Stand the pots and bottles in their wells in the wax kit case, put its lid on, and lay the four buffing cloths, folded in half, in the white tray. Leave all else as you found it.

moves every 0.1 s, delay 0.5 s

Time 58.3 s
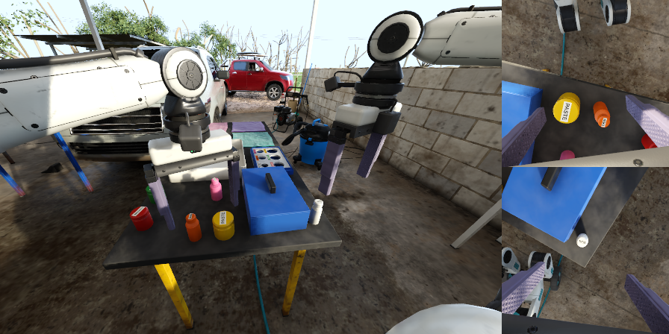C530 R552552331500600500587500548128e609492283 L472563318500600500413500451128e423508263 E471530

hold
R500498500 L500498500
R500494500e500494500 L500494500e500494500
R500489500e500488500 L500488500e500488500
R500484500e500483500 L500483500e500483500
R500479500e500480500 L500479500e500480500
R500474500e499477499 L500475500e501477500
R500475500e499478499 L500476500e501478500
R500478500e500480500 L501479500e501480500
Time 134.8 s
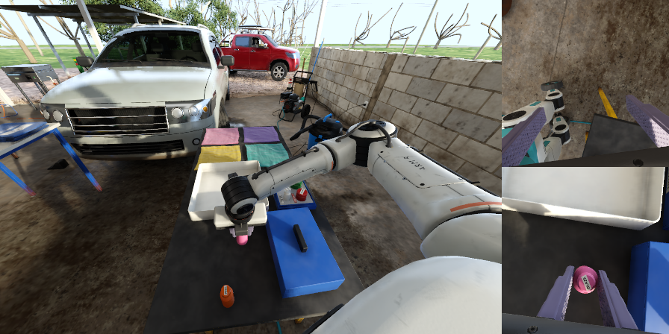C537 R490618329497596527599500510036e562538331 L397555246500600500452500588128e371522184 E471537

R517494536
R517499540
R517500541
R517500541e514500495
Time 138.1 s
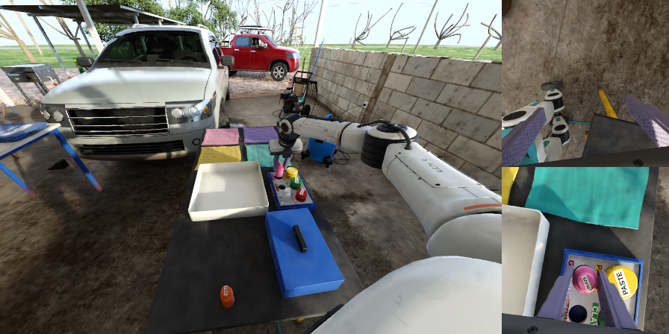C537 R531620412497596527599500510036e570541330 L397556246500600500452500588128e371522184 E471537

R500506500
R500505500
R500505500
R500505500
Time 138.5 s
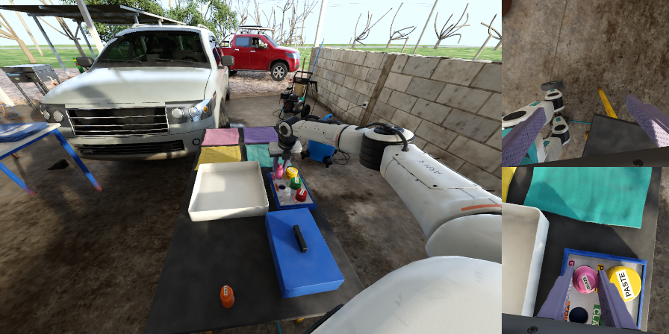C537 R531622412497596527599500510036e570542330 L397556246500600500452500588128e371522184 E471537

R500505500
R500505500
R500506500
R500505500
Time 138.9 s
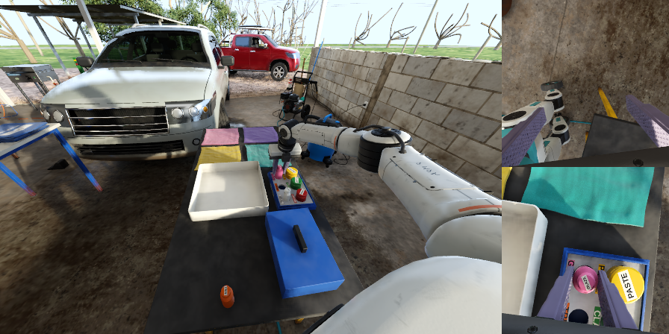C537 R531625412497596527599500510036e569543330 L397556246500600500452500588128e371522184 E471537

R500500500
hold
hold
hold
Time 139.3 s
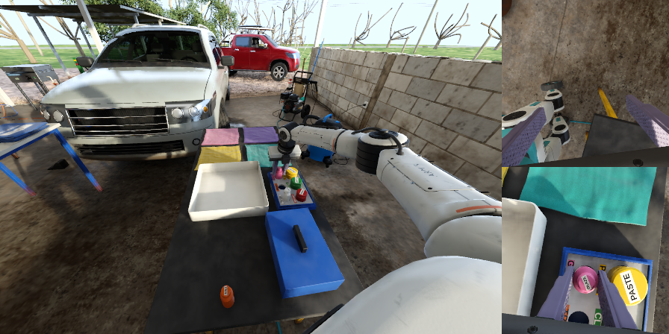C537 R531627412497596527599500510036e568544330 L397556246500600500452500588128e371522184 E471537

hold
hold
R500500500500500500510
R500500500500500500507
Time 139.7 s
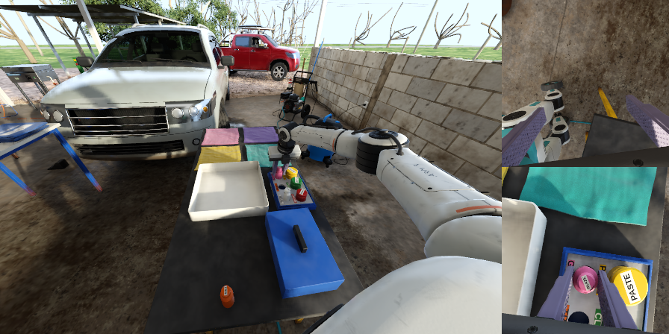C537 R531627412497596527599500510036e568544330 L397556246500600500452500588128e371522184 E471537

hold
hold
hold
hold
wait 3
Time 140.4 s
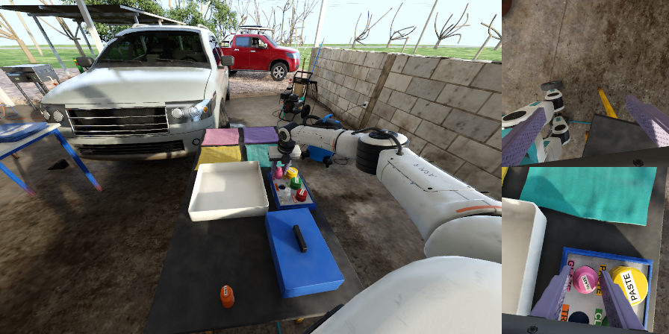C537 R531627412497596527599500510046e568544330 L397556246500600500452500588128e371522184 E471537

hold
R501493500
R500485500
R500477499
R499471498
R498464495
R497462490
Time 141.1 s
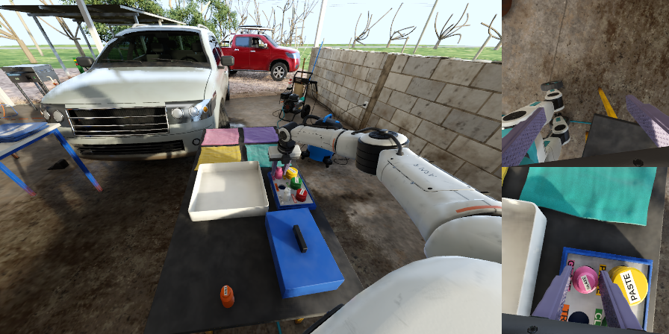C537 R531626412497596527599500510043e569544330 L397556246500600500452500588128e371522184 E471537

R494469481499499500500
R490480472498498500500e516487495 Le500500500
R487490464497498499500
R485497459497497499503
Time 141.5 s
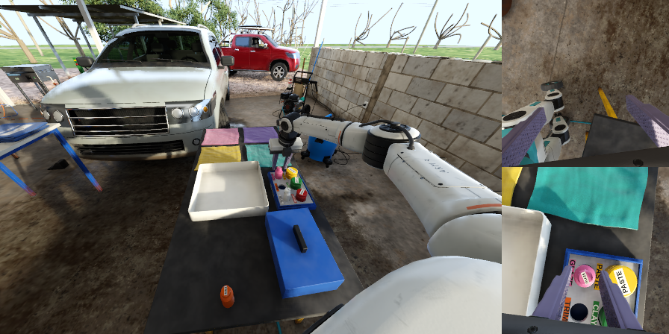C537 R531613411497596528599500510043e572538329 L397556246500600500452500588128e371522184 E471537

R484501458496497500500
R484501458496497500500
R483501457496497499500
R483501457497496499500
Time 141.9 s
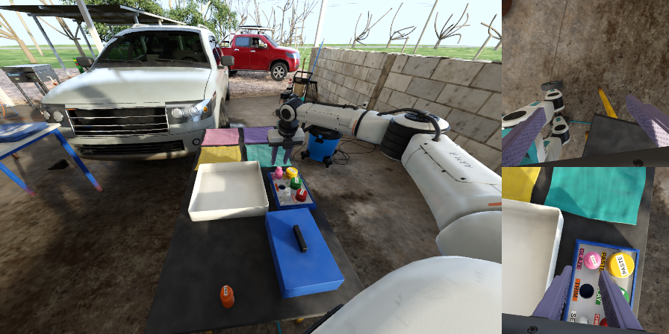C537 R526603397497597525599499513043e580533327 L397556246500600500452500588128e371522184 E471537

R484501457497496499500e502496499
R484501457496497500500e499494500
R483500457496497500500e498499501
R484500457496497499503e495500502
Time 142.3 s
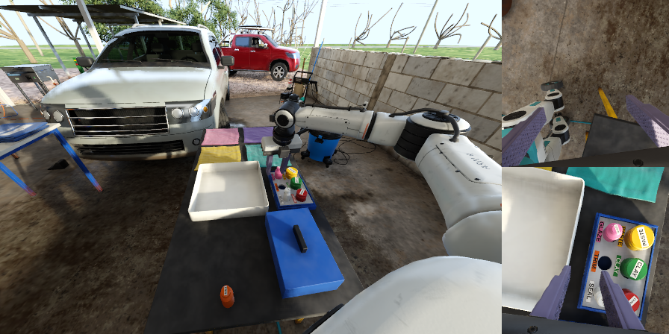C537 R520603381497598521598499517046e584533325 L397556246500600500452500588128e371522184 E471537

R484500458496497499500
R484501457496497499500
R483500457497496500500
R484500457497496500500
